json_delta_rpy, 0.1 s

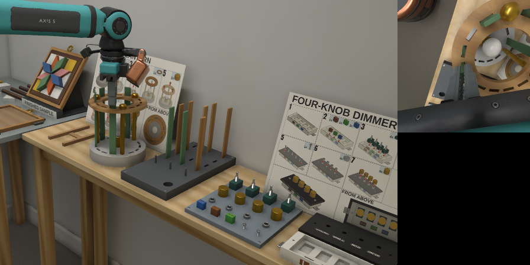R 598 -241 209, 0 0 -100, 91 42 0, 5. Camera -409 -1043 619, 83 42 -36, 47 -88 7

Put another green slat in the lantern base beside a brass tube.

{"arm": {"position": {"x": -0.3, "y": -0.3, "z": -3.4}, "grip": 0.00}}
